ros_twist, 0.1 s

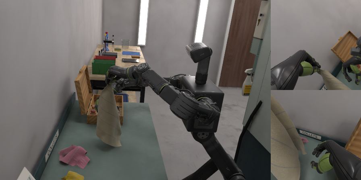R 565 -30 155, -4 55 -84, 99 13 3, 20, tips 15 29 124, 24 64 125, 6 64 125, -10 40 66, -21 39 59. L 531 79 381, 50 -29 -81, -71 40 -58, 0, tips 14 -43 125, 24 -50 126, 7 -49 127, -10 -43 56, -22 -42 51. Base. Camera 484 1286 792, -7 -93 -35, -100 5 7

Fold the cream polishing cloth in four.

right_twist: {linear: {x: 0.051, y: 0.074, z: -0.048}, angular: {x: 0.30, y: 0.11, z: -0.04}}
right_gripper: {position: 0.021}
right_thumb: {thumb_x: 0.000, thumb_y: 0.000, thumb_z: 0.000}
right_index: {index_x: 0.000, index_y: 0.000, index_z: 0.000}
right_middle: {middle_x: 0.000, middle_y: 0.000, middle_z: 0.000}
right_ring: {ring_x: 0.000, ring_y: 0.000, ring_z: 0.000}
right_little: {little_x: 0.000, little_y: 0.000, little_z: 0.000}
left_twist: {linear: {x: 0.000, y: 0.000, z: 0.000}, angular: {x: 0.00, y: 0.00, z: 0.00}}
left_gripper: {position: 0.000}
left_thumb: {thumb_x: 0.000, thumb_y: 0.000, thumb_z: 0.000}
left_index: {index_x: 0.000, index_y: 0.000, index_z: 0.000}
left_middle: {middle_x: 0.000, middle_y: 0.000, middle_z: 0.000}
left_ring: {ring_x: 0.000, ring_y: 0.000, ring_z: 0.000}
left_little: {little_x: 0.000, little_y: 0.000, little_z: 0.000}
cmd_vel: {linear: {x: 0.000, y: 0.000}, angular: {z: 0.00}}
